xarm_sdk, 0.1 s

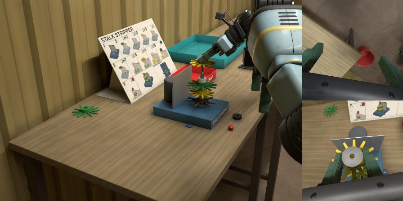R 552 -385 233, 73 -21 -65, -26 -96 1, 38. L 428 57 286, 0 0 -100, 0 100 0, 110. Base. Camera 581 824 629, 12 -90 -42, -99 -12 -2
right.set_servo_cartesian([551.7, -384.8, 233.2, 179.0, -49.5, -14.6])
right.set_gripper_position(296)
left.set_servo_cartesian([428.3, 56.9, 286.5, -180.0, 0.0, -180.0])
left.set_gripper_position(850)
base.move(0.0, 0.0, 0.0)

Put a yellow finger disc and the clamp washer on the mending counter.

right.set_servo_cartesian([551.6, -384.6, 237.1, 179.1, -49.6, -14.6])
right.set_gripper_position(219)
left.set_servo_cartesian([428.4, 56.7, 286.7, -180.0, 0.0, -180.0])
